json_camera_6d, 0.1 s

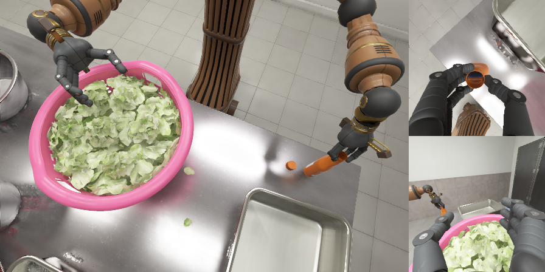R -236 -125 471, 72 65 -23, -69 67 -28, 89, tips 0 -54 145, 23 53 147, 0 53 147, -23 53 147. L 452 65 683, 10 63 77, -93 34 -16, 28, tips 0 20 144, 23 -14 144, 0 -25 147, -23 -12 145. Camera 888, 3 -36 -93
{"right": {"position": [-0.236, -0.125, 0.471], "rotation": [0.030, -0.359, -0.933, -0.690, 0.667, -0.279], "gripper": 0.089, "thumb": [0.000, -0.054, 0.145], "index": [0.023, 0.053, 0.147], "middle": [0.000, 0.053, 0.147], "ring": [-0.023, 0.053, 0.147]}, "left": {"position": [0.452, 0.065, 0.683], "rotation": [0.357, 0.702, -0.616, -0.929, 0.336, -0.156], "gripper": 0.028, "thumb": [0.000, 0.020, 0.144], "index": [0.023, -0.014, 0.144], "middle": [0.000, -0.025, 0.147], "ring": [-0.023, -0.012, 0.145]}}

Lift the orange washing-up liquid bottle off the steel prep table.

{"right": {"position": [-0.237, -0.126, 0.471], "rotation": [0.030, -0.359, -0.933, -0.691, 0.667, -0.279], "gripper": 0.090, "thumb": [0.000, -0.054, 0.145], "index": [0.023, 0.053, 0.147], "middle": [0.000, 0.053, 0.147], "ring": [-0.023, 0.053, 0.147]}, "left": {"position": [0.417, 0.057, 0.633], "rotation": [0.334, 0.710, -0.620, -0.938, 0.313, -0.147], "gripper": 0.013, "thumb": [0.000, 0.008, 0.140], "index": [0.023, -0.012, 0.143], "middle": [0.000, -0.006, 0.142], "ring": [-0.023, -0.012, 0.145]}}
